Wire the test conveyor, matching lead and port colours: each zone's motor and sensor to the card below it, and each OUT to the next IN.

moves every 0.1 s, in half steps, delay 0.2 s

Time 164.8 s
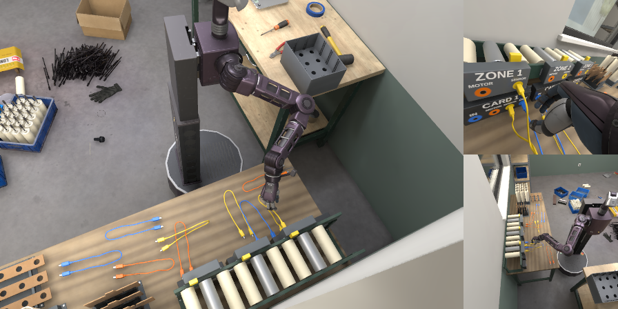C561 R569826373535592483457500409020t512523605i520556605m505556606r492534555l482533549e592774461

R492500510500488500500
hold
hold
R499498502
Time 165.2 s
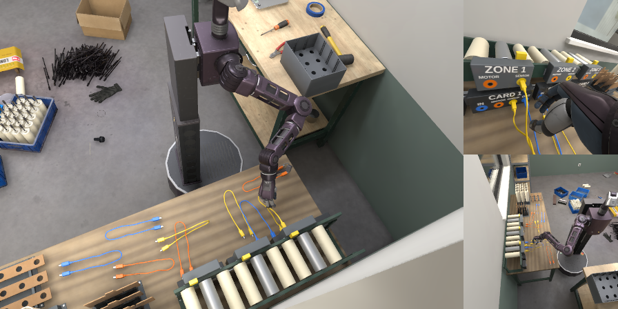C561 R568826375537592487468499405020t512523605i520556605m505556606r492533555l482533550e590779462

hold
B501501500
B505508500
B512521499
B520535499
B526543499
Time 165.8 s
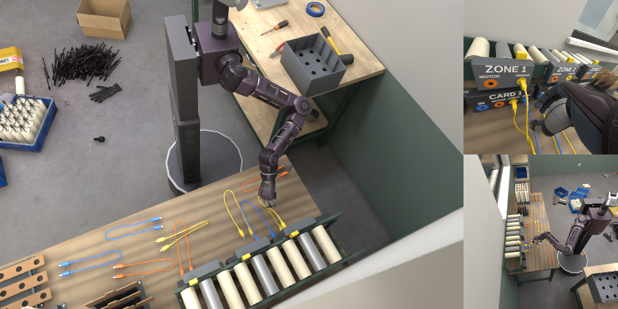C561 R568826376537592487468500405020t512523605i520556605m505556606r492533555l482533550e590779463

B526544500
B522537499
B514525499
hold
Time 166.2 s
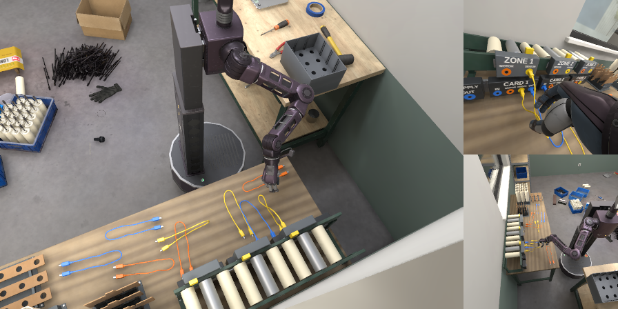C561 R573825395537592487468499405020t512523605i520556605m505556606r492533555l482533550e595779481

hold
hold
hold
hold
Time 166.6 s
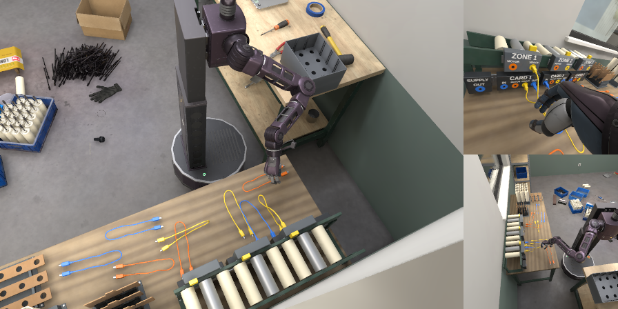C561 R574826401536592487467499405020t512523605i520556605m505556606r492533555l482533550e596779487

hold
hold
hold
hold
